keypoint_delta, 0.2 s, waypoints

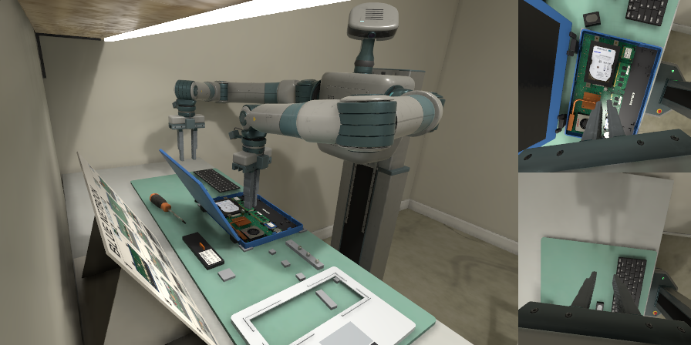R -265 359 1133, 0 100 0, 85 0 53, 38. L -4 393 811, -1 100 0, 58 0 81, 11. Base. Camera 462, 2 34 94, 100 -6 0

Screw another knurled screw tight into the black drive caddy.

R500500499501501501501501501 L545496449490500514509500486 B500500500
